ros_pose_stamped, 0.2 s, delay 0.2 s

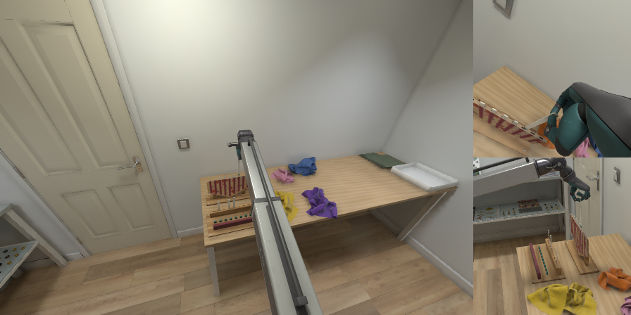R 910 -78 1143, -6 0 -100, 99 -9 -6, 0, tips 18 40 104, 20 52 102, 7 33 70, -7 29 64, -17 31 57. Base. Camera 42 150 1694, 83 -20 -51, -23 -97 0
pose: {position: {x: 0.9098, y: -0.0784, z: 1.1429}, orientation: {x: -0.739, y: -0.673, z: 0.025, w: 0.020}}
gripper: {position: 0.0000}
thumb: {thumb_x: 0.0175, thumb_y: 0.0404, thumb_z: 0.1035}
index: {index_x: 0.0200, index_y: 0.0517, index_z: 0.1020}
middle: {middle_x: 0.0067, middle_y: 0.0328, middle_z: 0.0701}
ring: {ring_x: -0.0075, ring_y: 0.0288, ring_z: 0.0641}
little: {little_x: -0.0171, little_y: 0.0307, little_z: 0.0567}
base: {forward: 0.0000, left: 0.0000, turn_left: 0.000}

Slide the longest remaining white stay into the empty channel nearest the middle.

pose: {position: {x: 0.9117, y: -0.0770, z: 1.1332}, orientation: {x: -0.739, y: -0.673, z: 0.025, w: 0.020}}
thumb: {thumb_x: 0.0207, thumb_y: 0.0594, thumb_z: 0.0893}
index: {index_x: 0.0242, index_y: 0.0366, index_z: 0.0889}
middle: {middle_x: 0.0066, middle_y: 0.0325, middle_z: 0.0705}
ring: {ring_x: -0.0077, ring_y: 0.0286, ring_z: 0.0636}
little: {little_x: -0.0166, little_y: 0.0308, little_z: 0.0577}
base: {forward: 0.0000, left: 0.0001, turn_left: 0.000}
